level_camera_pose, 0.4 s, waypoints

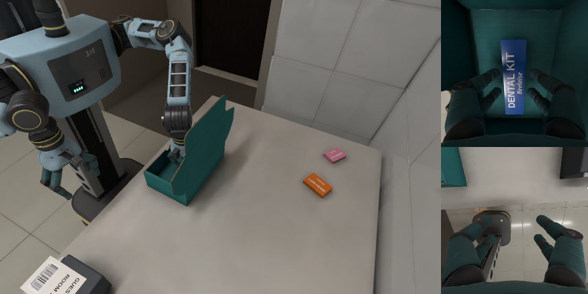R -356 543 387, 9 99 -5, -50 0 -87, 69, tips 18 -43 131, 19 43 131, -19 43 131, -19 -42 131. L -86 647 539, 5 99 10, 88 0 -48, 46, tips 19 32 131, 19 -31 131, -19 -31 131, -19 31 131. Base. Camera 684, 3 72 69, 100 -4 0
R411636347509599495450500413069t500500500i500500500m500500500r500500500 L478662385505599510588500452046t500500500i500500500m500500500r500500500 B500500500

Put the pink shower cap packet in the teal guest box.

L479635395507599509576500435069t500512499i500488500m500488500r500512500
